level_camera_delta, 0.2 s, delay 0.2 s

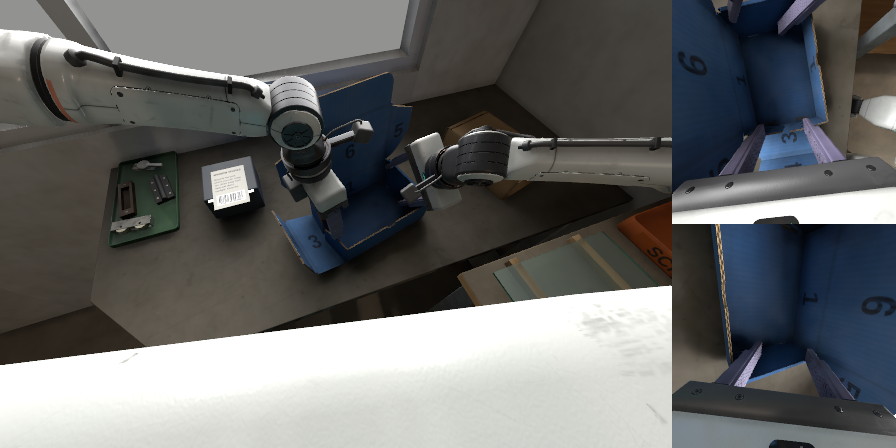R 149 459 394, -20 82 53, -38 -57 73, 81. L -18 437 283, 12 99 9, 50 2 -87, 71. Base. Head -7 59. Camera 1268, 0 85 52, 100 0 0

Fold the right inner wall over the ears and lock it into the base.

R511526501497503497499 L498514500499500501501 B500500500
